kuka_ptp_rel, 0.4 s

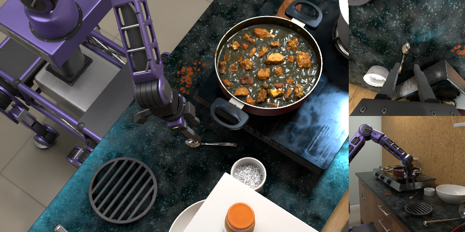R joints -21 37 -47 105 59 52 -94, 557 -63 78, 28 22 -93, -61 79 0, 36. Torso joints 79. Camera 928 -499 1444, -29 29 -91, 81 58 -7

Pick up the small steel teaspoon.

PTP_REL {A1 1.47, A2 1.78, A3 0.53, A4 -2.92, A5 -0.45, A6 3.24, A7 2.28}
GRIP(32.2)
